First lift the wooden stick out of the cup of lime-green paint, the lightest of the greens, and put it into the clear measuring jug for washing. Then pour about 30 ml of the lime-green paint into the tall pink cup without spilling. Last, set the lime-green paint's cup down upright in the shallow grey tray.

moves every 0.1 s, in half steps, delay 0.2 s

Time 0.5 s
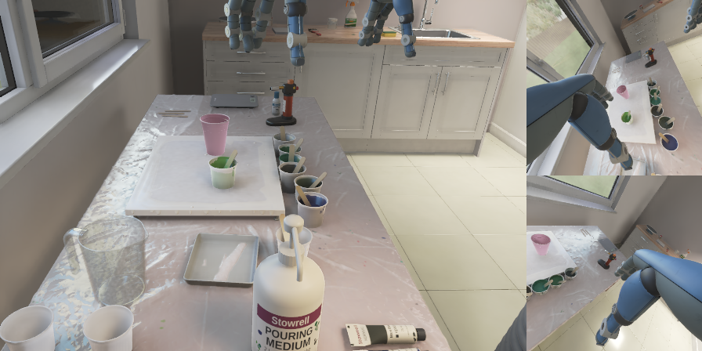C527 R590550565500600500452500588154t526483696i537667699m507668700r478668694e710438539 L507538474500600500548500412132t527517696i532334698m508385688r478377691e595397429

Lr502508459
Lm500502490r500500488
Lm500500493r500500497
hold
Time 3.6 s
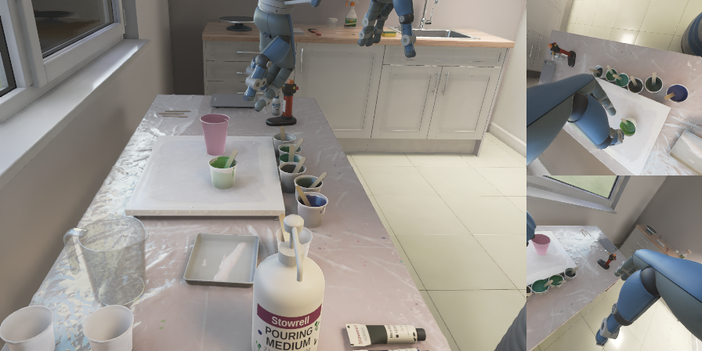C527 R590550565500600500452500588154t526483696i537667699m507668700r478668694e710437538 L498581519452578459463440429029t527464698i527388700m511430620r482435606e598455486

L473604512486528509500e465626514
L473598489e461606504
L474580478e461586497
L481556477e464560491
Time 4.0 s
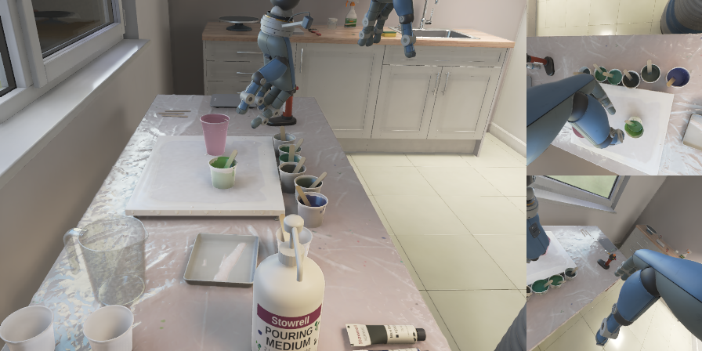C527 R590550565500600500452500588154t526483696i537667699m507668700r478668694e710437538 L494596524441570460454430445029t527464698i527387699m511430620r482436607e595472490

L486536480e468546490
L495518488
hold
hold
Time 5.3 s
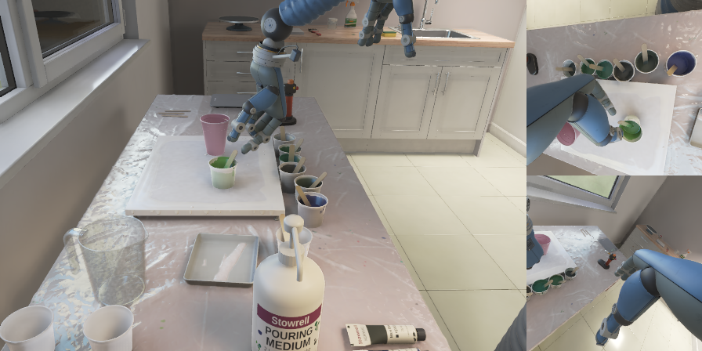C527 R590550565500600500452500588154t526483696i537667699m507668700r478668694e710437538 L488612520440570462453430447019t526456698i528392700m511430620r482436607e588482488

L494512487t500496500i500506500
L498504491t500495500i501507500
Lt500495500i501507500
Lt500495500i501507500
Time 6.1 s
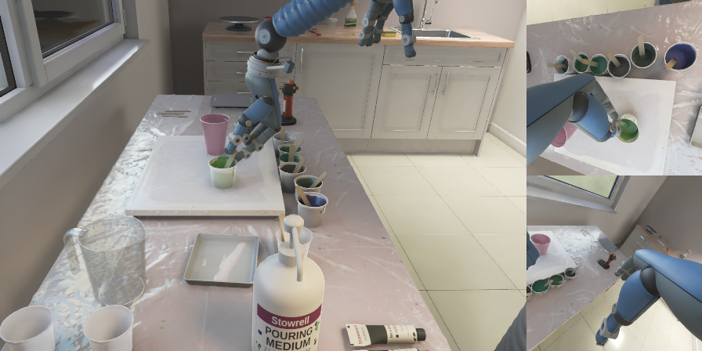C527 R590550565500600500452500588154t526483696i537667699m507668700r478668694e710437538 L486616518439570462453430447000t527445698i530408701m511430620r482436607e586484486

Lt499495500
Lt499495499
Lt500499499i500504499
Lt501496498i501507498m500500498r500500499
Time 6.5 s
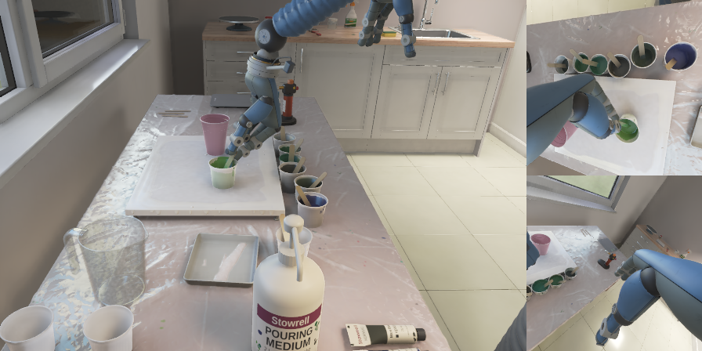C527 R590550565500600500452500588154t526483696i537667699m507668700r478668694e710437538 L486616518439570462453430447000t526440699i530414701m511430620r482436607e586484486

Lt501492498i502511497m500501495r500500495
Lt501489497i502511496m500501495
Lm500501495r500500495
Lm500500495r500500495
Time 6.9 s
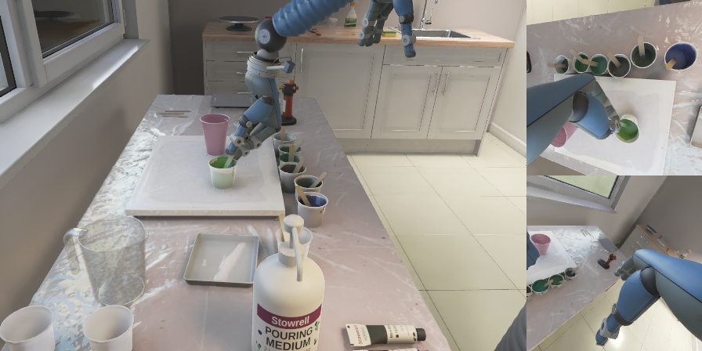C527 R590550565500600500452500588154t526483696i537667699m507668700r478668694e710437538 L486616518439570462453430447000t526440698i531417700m511430617r482435604e586484486

Li501507498m500500495
Li501506498m500500495r500499495
Lm500500495r500499496
Lm500500495r500499496
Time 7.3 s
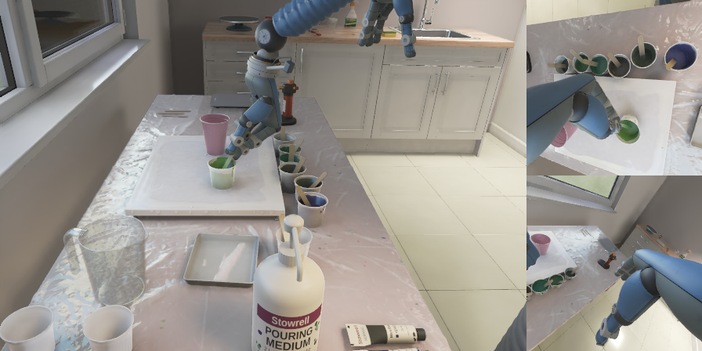C527 R590550565500600500452500588154t526483696i537667699m507668700r478668694e710437538 L486616518439570462453430447000t526441698i531419700m511431611r482435598e586484486

Lt502488497m500500495r500499496
hold
Lm500499497r500498497
L506494498
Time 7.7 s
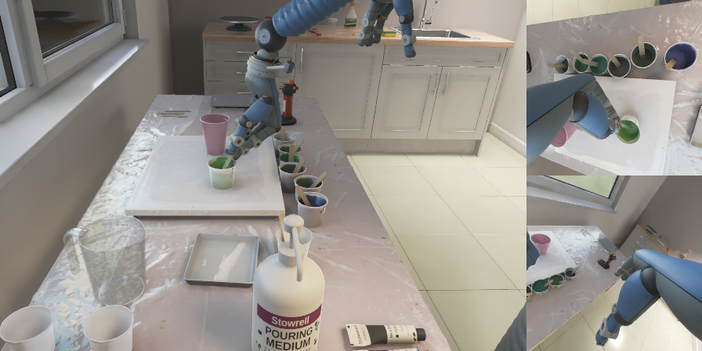C527 R590550565500600500452500588154t526483696i537667699m507668700r478668694e710437538 L486616518439570462453430447000t526441698i531419700m511431604r482434593e586484486

L507490496m500498498r499498499
hold
hold
hold
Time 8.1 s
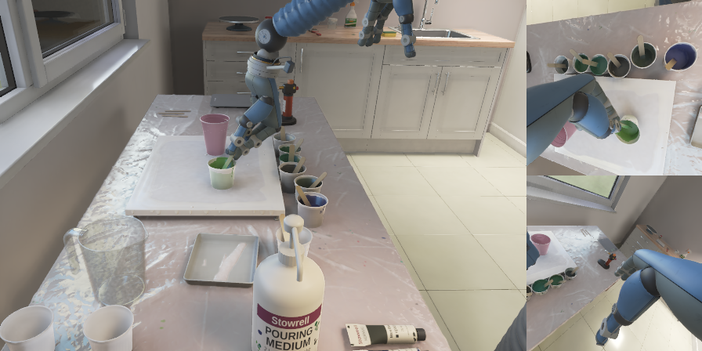C527 R590550565500600500452500588154t526483696i537667699m507668700r478668694e710437538 L486616518439570462453430447000t526440698i531419700m511429602r481432590e586484487

hold
hold
L506490500
L509482505
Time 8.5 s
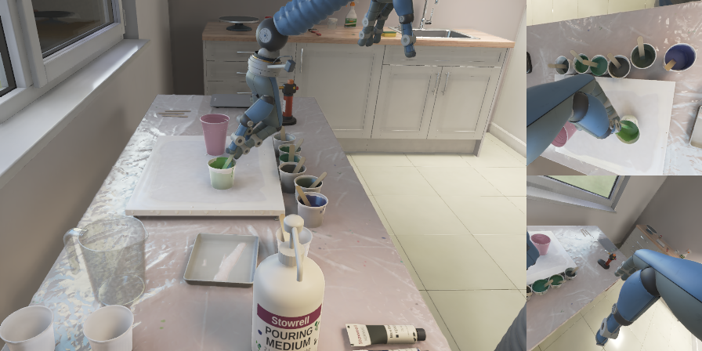C527 R590550565500600500452500588154t526483696i537667699m507668700r478668694e710437538 L486616517439570462453430447000t526440698i531419700m511428601r481431590e586483487

L516468513
L521454519503498500500
L521436519507496499500e511480504
L517420514514492498500
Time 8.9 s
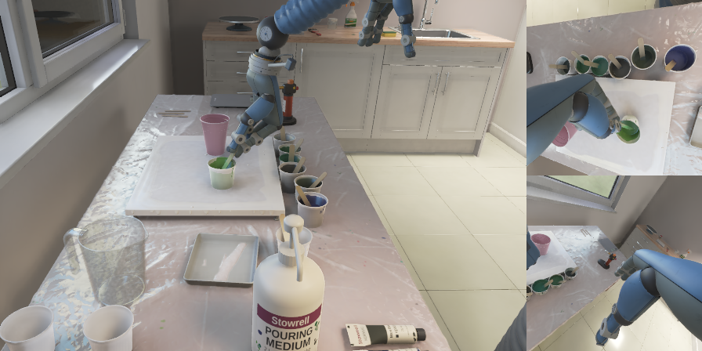C527 R590550565500600500452500588154t526483696i537667699m507668700r478668694e710437538 L487613519439570462453430447000t526440698i531419700m511428601r481431590e588481487

L507414505519488497500
L499418496523484496500
L494430490522484495500
L494442490519486495500
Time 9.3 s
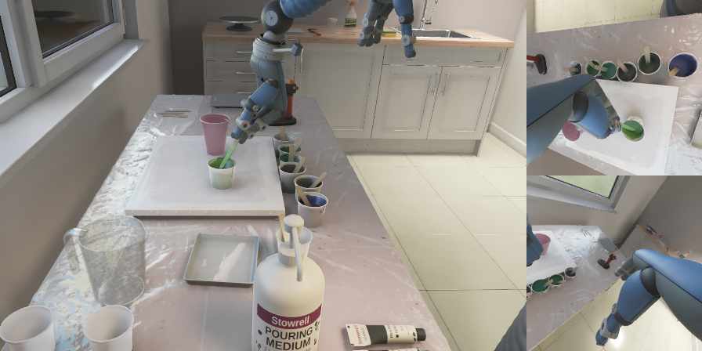C527 R590550565500600500452500588154t526483696i537667699m507668700r478668694e710438538 L489602521441573465455434440000t526440698i531419700m511428601r481431590e590468486

L495456491515490496500
L498466494510492497500
L502478496507496499500
Lt503487496i501506498m500499500
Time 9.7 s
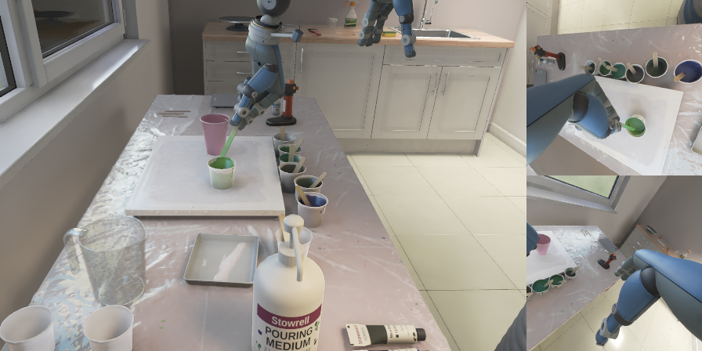C527 R590550565500600500452500588154t526483696i537667699m507668700r478668694e710438538 L488594520445578469458442430000t526440698i531419700m511428601r481431590e587459482

hold
hold
hold
hold
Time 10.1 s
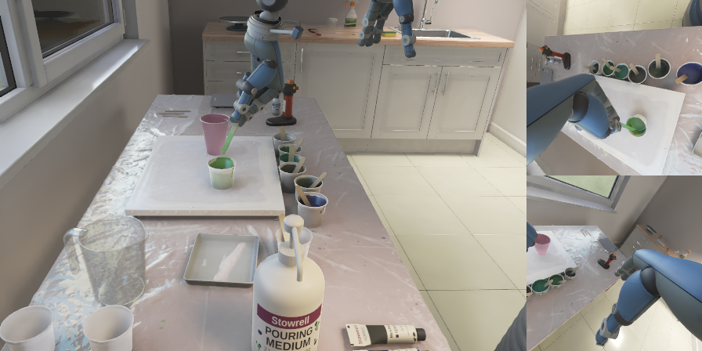C527 R590550565500600500452500588154t526483696i537667699m507668700r478668694e710438538 L488593520446578470459444428000t527440698i531418700m511428601r481431590e587457481

hold
hold
hold
L495492481502498499500
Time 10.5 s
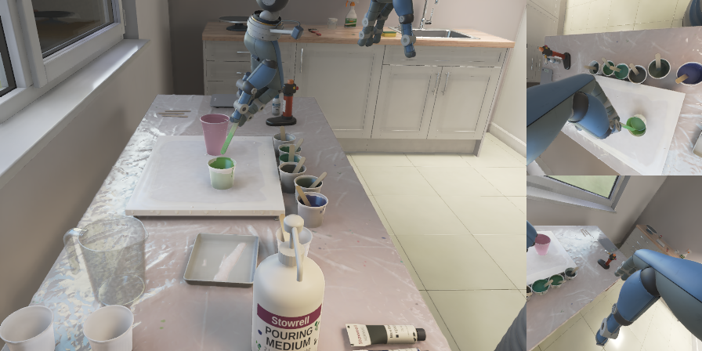C527 R590550565500600500452500588154t526483696i537667699m507668700r478668694e710438538 L488593520446578470459444428000t527440698i531418700m511428601r481431590e587457481

L483490462504496499500
L468486430510494499500e452486465
L456482407514492498500
L446478386519490497500
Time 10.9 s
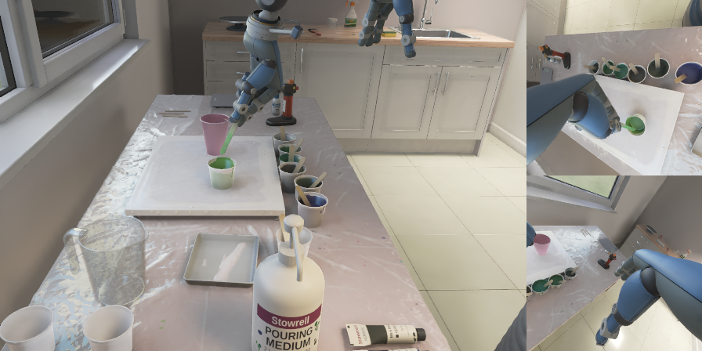C527 R590550566500600500452500588154t526483696i537667699m507668700r478668694e710438538 L487592517446579470459445427000t527440698i531418700m511428601r481431590e584454478

L440476376520488496500
L439478371522488495500e400466390
L438478370522486495500
L438478370520486496500
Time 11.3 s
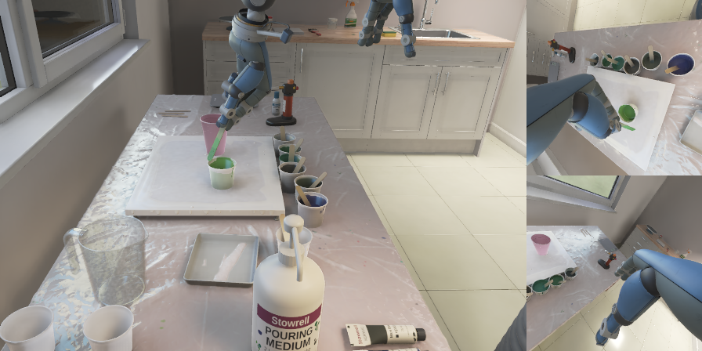C527 R590550565500600500452500588154t526483696i537667699m507668700r478668694e710437539 L478590500448582475463452420000t527440698i531418700m511428601r481431590e571444463

L436476368520486496500
L438476367517486496500e420496377
L438476367517486496500e427504379
L438478367517486496500e434512381
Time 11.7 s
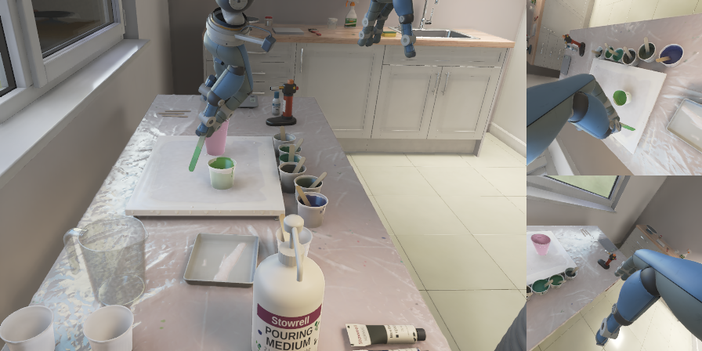C527 R590550565500600500452500588154t526483696i537667699m507668700r478668694e710438539 L468587480452586482468463413000t527440698i531418700m511428601r481431590e557438440

L438478367519486497500e439520384
L438478367520486496500e445526387
L438478367519488497500e450532391
L436478368520488499500e454538395
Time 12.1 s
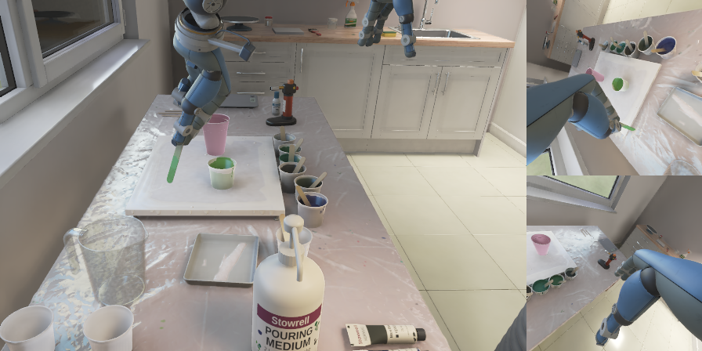C527 R590550565500600500452500588154t526483696i537667699m507668700r478668694e711438539 L458584460455589487474474407000t527440698i531418700m511428601r481431590e548437419

L436478368520486499500e459542398
L438480367519486497500e463548403
L438480367519486497500e464556407
L440480373517486499500e466560413
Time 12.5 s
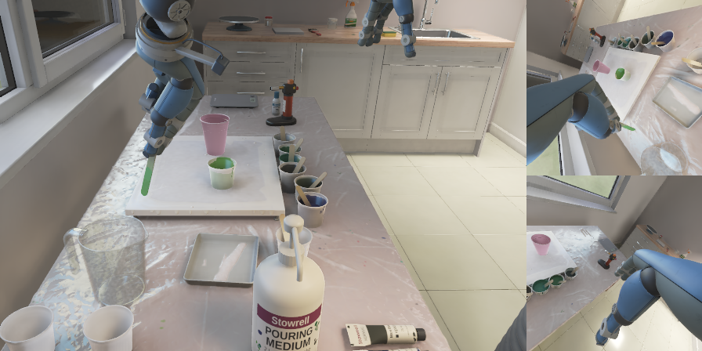C527 R590550565500600500452500588154t526483696i537667699m507668700r478668694e711438539 L447582439457590495480485403000t527440698i531418700m511428601r481431590e542440399

L445484382516488500500e471562425
L453492401513490500500
L464504420508492501500
L478512448506494500500
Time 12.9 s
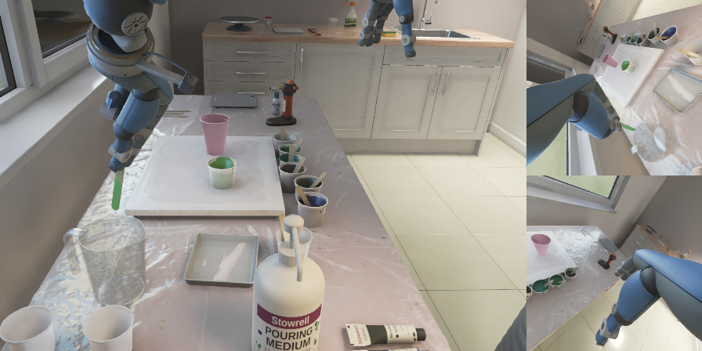C527 R590550565500600500452500588154t526483696i537667699m507668700r478668694e711438539 L438579420460591502486496401000t527440698i531419700m511428601r481431590e538447385

L490516472
hold
L502502496
hold
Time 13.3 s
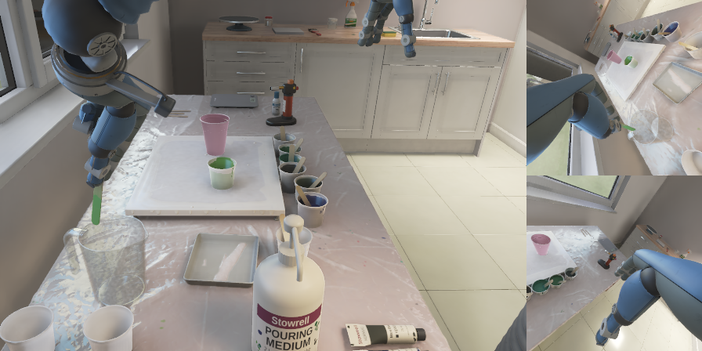C527 R590550565500600500452500588154t526483696i537667699m507668700r478668694e711438539 L433582412460592505488500401000t527440698i531418700m511428601r481431590e537452380

L504494499498498501500
hold
hold
L507508499
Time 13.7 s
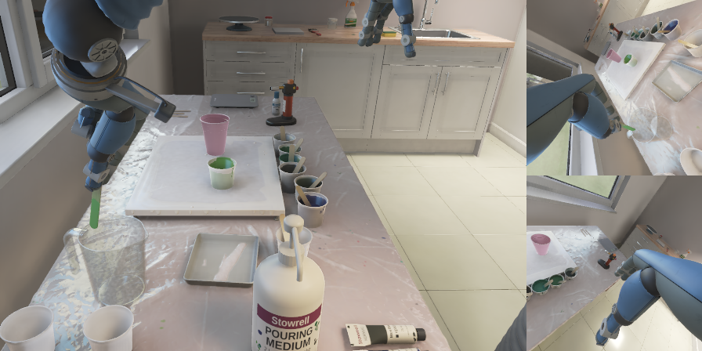C527 R590550565500600500452500588154t526483696i537667699m507668700r478668694e711438539 L433582412460591504489500401000t527440698i531418700m511428601r481431590e537452380

L509524498
L509554495501500502500
L509580495e477580491
L507600496e472598492
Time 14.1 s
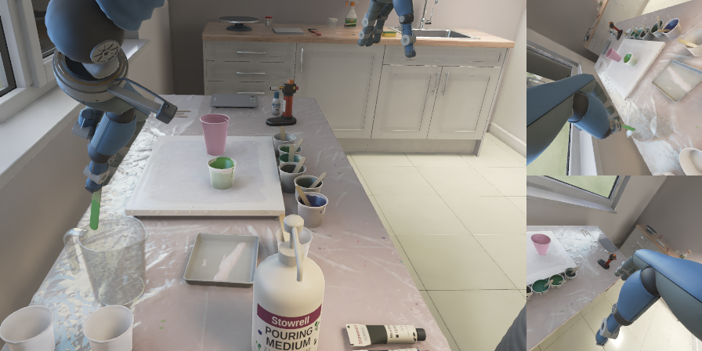C527 R590550565500600500452500588154t526483696i537667699m507668700r478668694e711438539 L434585411460591504489499401000t527440698i531419700m511428601r481431590e536454379

L507608496e474606493
L506600498
L506584498
L506562498
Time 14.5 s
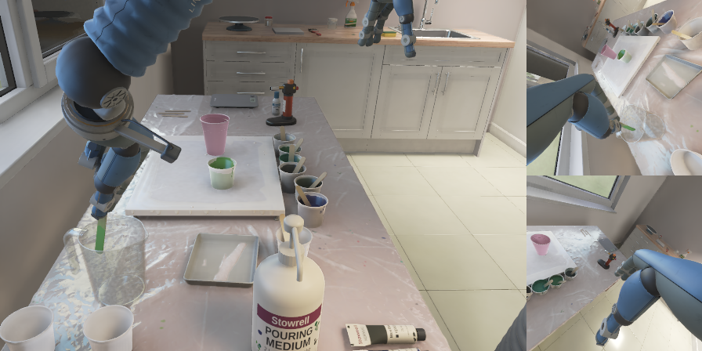C527 R590550565500600500452500588154t526483696i537667699m507668700r478668694e711438539 L434601411460591504490500401000t527440698i531418700m511428601r481431590e533467378

L507546496
L506534498
L506526498
L504516499
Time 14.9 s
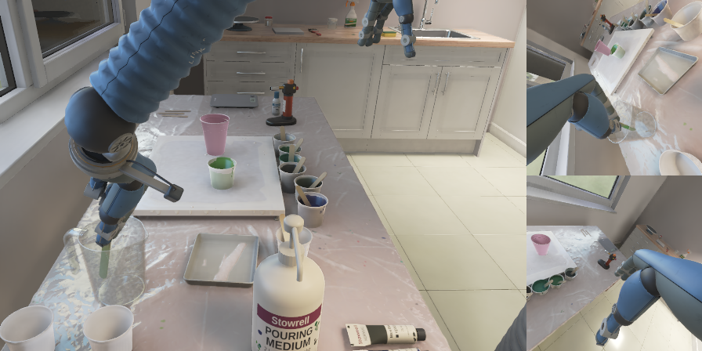C527 R590550565500600500452500588154t526483696i537667699m507668700r478668694e711438539 L434612411459591504490500401000t527440698i531418700m511428601r481431590e531475376

hold
hold
hold
hold
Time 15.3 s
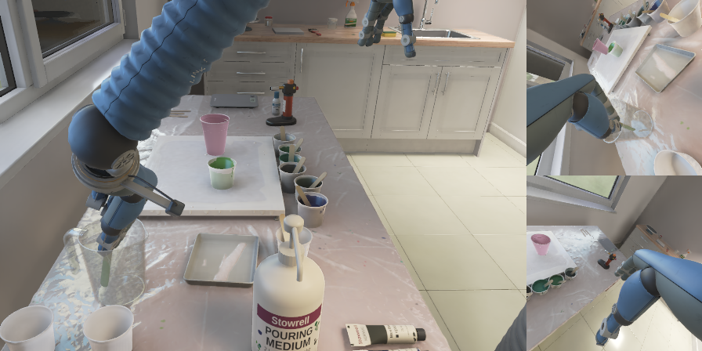C527 R590550565500600500452500588154t526483696i537667699m507668700r478668694e711438539 L434616411459591504489500401000t527440698i531418700m511428601r481431590e531478375

Lt501493498i500503499
L506492500t500501500i500499500
Lt500501500i500498501
Lt500502500i499496501
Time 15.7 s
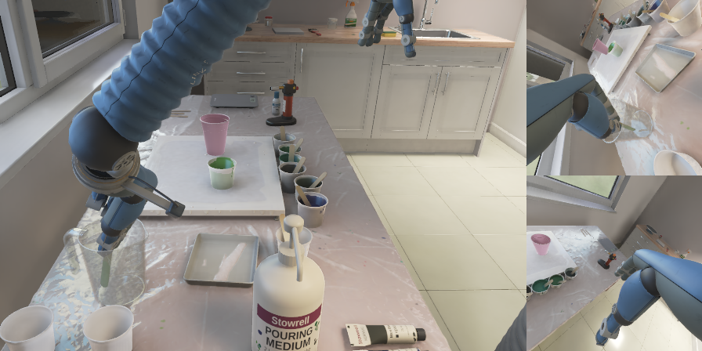C527 R590550565500600500452500588154t526483696i537667699m507668700r478668694e711438539 L434616411459591504490500401000t527441698i531419700m511428601r481431590e531478375

Lt500502499i499494501
Lt500505499i498487501m500501504r500502504
Lt500505499i498485501m500501509r501503509
Lt501503500i499489499m500501509r501504510
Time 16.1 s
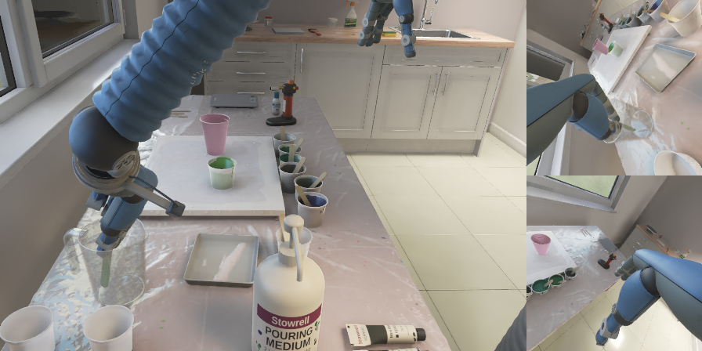C527 R590550565500600500452500588154t526483696i537667699m507668700r478668694e711438539 L434616411459591504490500401000t526445698i531416701m511428602r481432591e531478375

Lt500498500i499497499r501502510
Lt500495501i500502500m500503507r500501507
Lt500495500m500502507r500500505
hold
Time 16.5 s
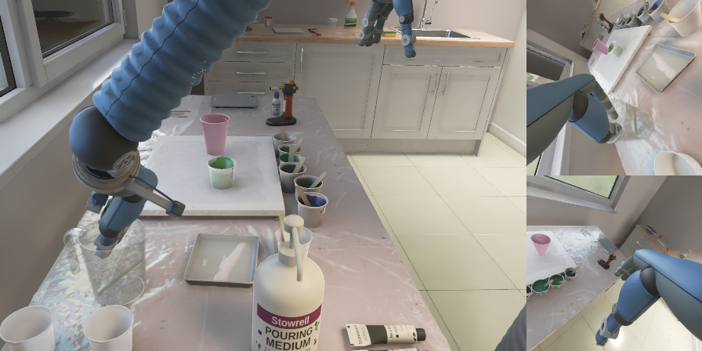C527 R590550565500600500452500588154t526483696i537667699m507668700r478668694e711438539 L434616411459591504490500401002t526446698i529406700m511430612r482436604e531478375

Lm500499504
hold
hold
L506480498
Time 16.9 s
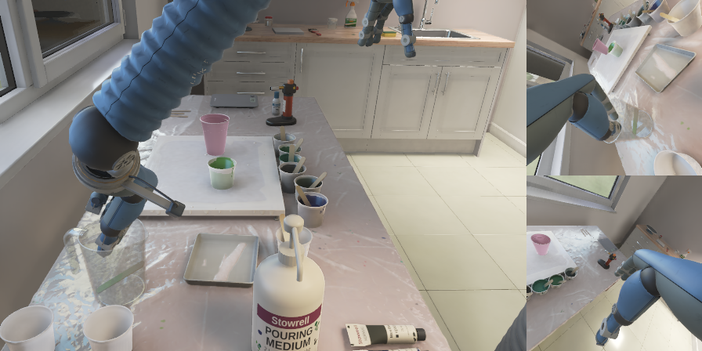C527 R590550565500600500452500588154t526483696i537667699m507668700r478668694e711438539 L434616411459591504490500401000t527442698i529407701m511431618r482436606e531478375

L506464498
L506436500e501472517
L507410502e504452523
L508386506
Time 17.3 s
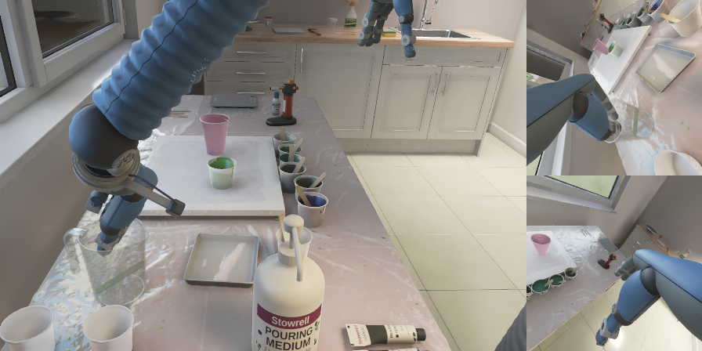C527 R590550565500600500452500588154t526483696i537667699m507668700r478668694e711438539 L434614411459591504490500401000t527442698i529407701m511430619r482436606e531474375

L513376515499500498500
L524394545499496493500
L539426577498494488500
L550460607497492484500e505466587
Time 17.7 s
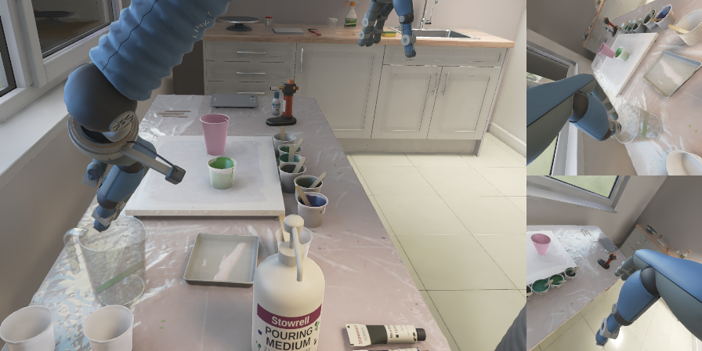C527 R590550565500600500452501588154t526483696i537667699m507668700r478668694e711438539 L435598412458591505490501401000t527442698i529408700m511430619r482436606e534460377

L555484621497492484500e503480597
L557494627499492483500e503492597
R504496499 L559498626501492483500e502500592
L560496627503492485500e505502590
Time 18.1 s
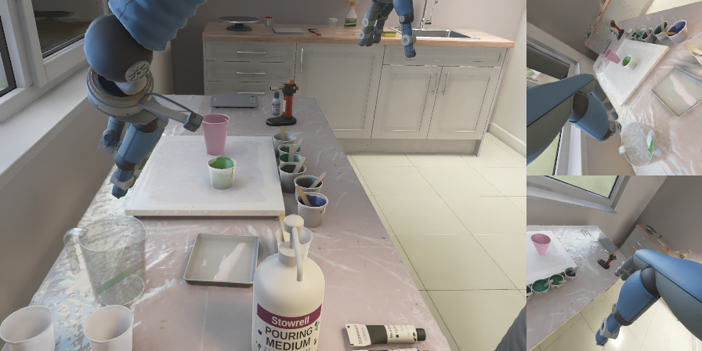C527 R590550565500600500452500588154t526483696i537667699m507668700r478668694e710438539 L442592428466594502494500400000t527442698i529408700m511430619r482436606e536452389

L560498624503490485500
L560496627503490485500
L559498626501490483500
L557498627503492485500e511518598
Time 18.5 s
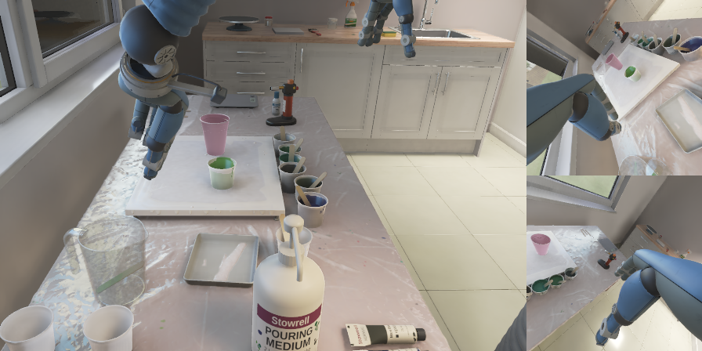C527 R590550565500600500452500588154t526483696i537667699m507668700r478668694e711438539 L451593448474597501500501400000t527442698i529408700m511430619r482436606e538449402

L559500626503492485500
L559500626503492485500
L559500626503490485500
L559498626503490485500
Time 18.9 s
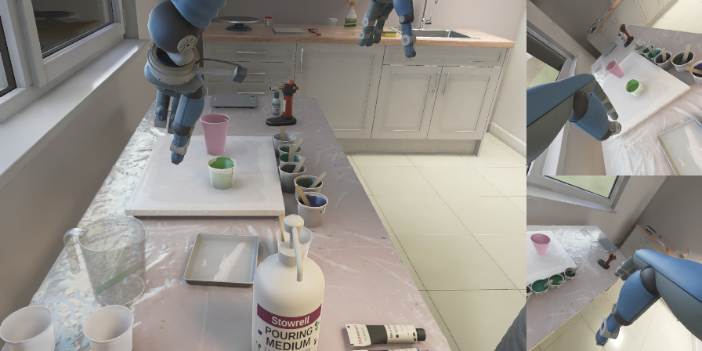C527 R590550566500600500452500588154t526483696i537667699m507668700r478668694e711438539 L460593468483598500505501400000t527442698i529408700m511430619r482436606e541449416

L559498626503490485500e524534600
L557502624501492486500
L556508623501492486500
L550528609503492487500
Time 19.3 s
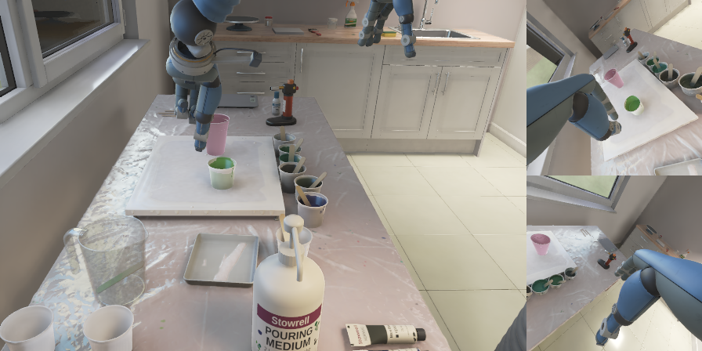C527 R590550565500600500452500588154t526483696i537667699m507668700r478668694e711438539 L469594488492600499511500401000t527442698i529408700m511430619r482436606e545450430

L542548587502494490500
L529560556503496495500
L519562531e492578531
R503496497 L510550512
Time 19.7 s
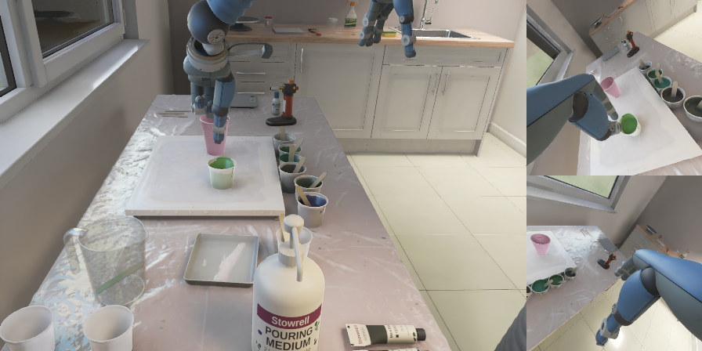C527 R590550566500600500452500588154t526483696i537667699m507668700r478668694e710438539 L476599505499600499515499401000t527442698i529408700m511430619r482436606e548458441

L504534502
L502516499
hold
hold
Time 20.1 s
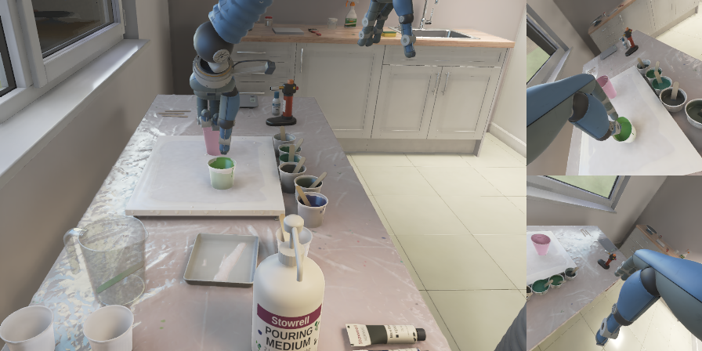C527 R590550565500600500452500588154t526483696i537667699m507668700r478668694e710437539 L478608508500600500515500401000t527442698i529408700m511430619r482436606e547463443

hold
L503496497
hold
Li500499500
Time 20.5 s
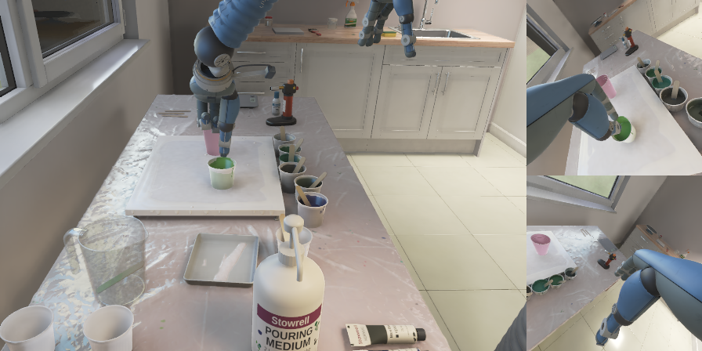C527 R590550565500600500452500588154t526483696i537667699m507668700r478668694e710437539 L478609508500600500515500401000t527442698i529408700m511430619r482436606e546464442

Lt499508502i500489502m499500507
Lt499530505i502467505m498496532
Lt499555502i503447502m497463565
Lt501562497i507452499m498414570
